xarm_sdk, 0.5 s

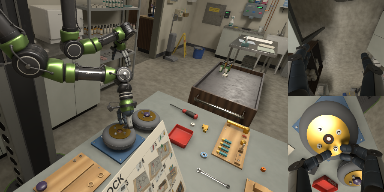R 501 102 80, -1 1 -100, -81 59 1, 18, tips 0 -19 129, 12 17 131, -12 15 130. L 167 551 193, 4 13 -99, -98 17 -1, 126, tips 0 75 145, 12 -74 147, -12 -74 147. Base. Camera 837 -486 648, -35 79 -50, 88 46 12
right.set_servo_cartesian([501.0, 101.9, 80.4, 179.4, 0.0, -126.0])
right.set_gripper_position(122)
right.move_thumb(0.0, -18.9, 129.4)
right.move_index(11.5, 17.3, 131.2)
right.move_middle(-11.5, 15.3, 130.1)
left.set_servo_cartesian([166.6, 550.7, 193.1, -179.3, 7.9, -99.8])
left.set_gripper_position(850)
left.move_thumb(0.0, 75.2, 145.4)
left.move_index(11.5, -74.1, 146.5)
left.move_middle(-11.5, -74.1, 146.5)
base.move(0.0, 0.0, 0.0)

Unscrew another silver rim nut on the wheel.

right.set_servo_cartesian([505.4, 95.7, 81.5, 178.3, 0.7, -200.4])
right.set_gripper_position(120)
right.move_thumb(0.0, -18.3, 129.5)
right.move_index(11.5, 17.1, 130.2)
right.move_middle(-11.5, 16.7, 130.6)
left.set_servo_cartesian([166.7, 550.6, 193.1, -179.3, 7.9, -99.8])
base.move(-0.2, -0.1, 0.0)
